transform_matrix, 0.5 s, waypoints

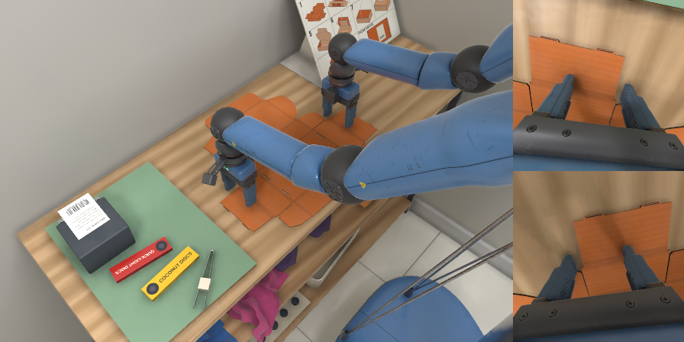R 559 -178 19, -10 1 -99, -99 4 10, 68. L 574 206 19, -11 0 -99, 99 -4 -11, 68. Base. Camera 94 630 890, 44 -45 -78, -72 -69 -1
right matrix: -0.037 -0.994 -0.101 0.559 -0.999 0.036 0.005 -0.178 -0.001 0.101 -0.995 0.019; gripper: 0.068
left matrix: 0.042 0.994 -0.105 0.574 0.999 -0.042 0.003 0.206 -0.002 -0.105 -0.994 0.019; gripper: 0.068
base: 0.000 0.000 0.000

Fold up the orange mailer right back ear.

right matrix: -0.039 -0.994 -0.099 0.559 -0.999 0.039 0.004 -0.178 0.000 0.099 -0.995 0.013
left matrix: 0.039 0.994 -0.101 0.575 0.999 -0.039 0.001 0.206 -0.003 -0.101 -0.995 0.013
